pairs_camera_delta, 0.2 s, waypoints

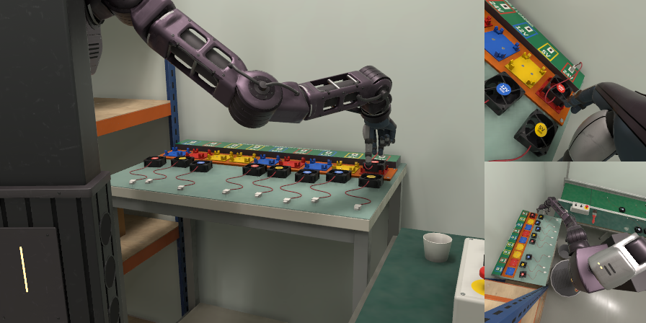R 303 -13 1209, 4 97 26, 43 -25 87, 81, tips 13 -10 103, 20 88 104, 6 89 105, -8 34 56, -18 33 50. Base. Camera 379, -3 -97 -25

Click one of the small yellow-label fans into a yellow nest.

position x=+0 y=+15 z=+3 grip=-15 thumb thumb_x=+0 thumb_y=+10 thumb_z=+1 index index_x=+0 index_y=-11 index_z=+1 middle middle_x=+0 middle_y=-13 middle_z=+0 ring ring_x=+0 ring_y=+0 ring_z=+0 little little_x=+0 little_y=+0 little_z=-1 | base forward=+0 left=+0 turn_left=+0.0
